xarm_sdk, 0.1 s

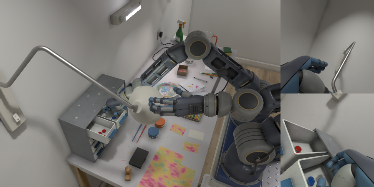R 833 104 280, 22 17 -96, 86 44 28, 16, tips 14 19 91, 14 59 92, 5 37 62, -9 33 55. L 499 266 667, 89 -38 -26, -42 -90 -12, 81, tips 13 10 103, 18 -89 104, 3 -89 105, -11 -90 102. Camera 348 726 1106, 33 -67 -67, -90 -43 -2
right.set_servo_cartesian([833.2, 104.4, 280.3, 163.9, -2.8, 117.9])
right.set_gripper_position(169)
right.move_thumb(13.8, 19.2, 90.9)
right.move_index(13.9, 59.0, 92.0)
right.move_middle(5.4, 36.7, 62.0)
right.move_ring(-8.7, 33.4, 55.1)
left.set_servo_cartesian([499.1, 266.1, 667.3, -155.8, -73.4, -48.2])
left.set_gripper_position(850)
left.move_thumb(12.6, 10.3, 103.3)
left.move_index(17.8, -89.0, 104.3)
left.move_middle(3.4, -89.5, 105.3)
left.move_ring(-10.6, -90.1, 102.1)

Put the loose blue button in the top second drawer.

right.set_servo_cartesian([826.5, 102.1, 315.3, 162.6, -2.6, 118.0])
right.set_gripper_position(192)
right.move_thumb(13.8, 17.2, 90.9)
right.move_index(13.9, 62.0, 92.0)
right.move_middle(5.4, 36.6, 61.6)
right.move_ring(-8.7, 33.5, 54.9)
left.set_servo_cartesian([499.2, 266.1, 667.3, -155.7, -73.4, -48.3])
